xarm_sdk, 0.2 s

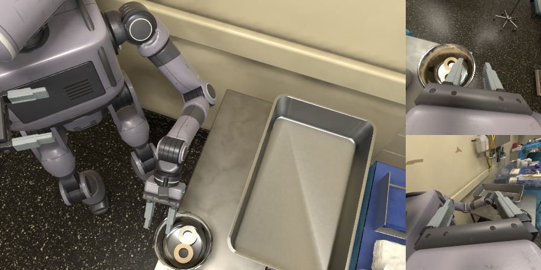R 274 -17 444, 15 98 -11, 98 -16 -6, 94. L 502 107 132, 59 -48 -64, -64 -77 -2, 47. Camera 749 127 1136, -39 17 -90, 41 91 -1
right.set_servo_cartesian([273.8, -16.6, 443.9, -150.3, -82.5, 51.2])
right.set_gripper_position(850)
left.set_servo_cartesian([502.5, 107.2, 132.0, -178.6, -49.9, -40.8])
left.set_gripper_position(421)

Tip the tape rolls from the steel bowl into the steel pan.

right.set_servo_cartesian([273.7, -16.6, 444.0, -150.3, -82.6, 51.2])
left.set_servo_cartesian([503.0, 107.1, 128.5, -178.6, -49.9, -40.8])
